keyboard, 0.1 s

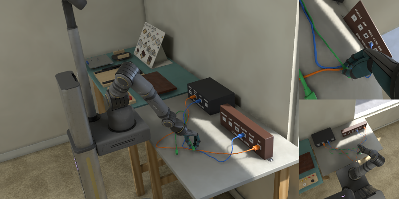R 93 1052 1465, 3 99 -10, 95 0 31, 6, tips 13 31 105, 20 50 106, 5 50 105. Base. Camera 1080, -5 46 89, 99 12 0

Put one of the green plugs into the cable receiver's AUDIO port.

> d1 r13 w8 q4 x6
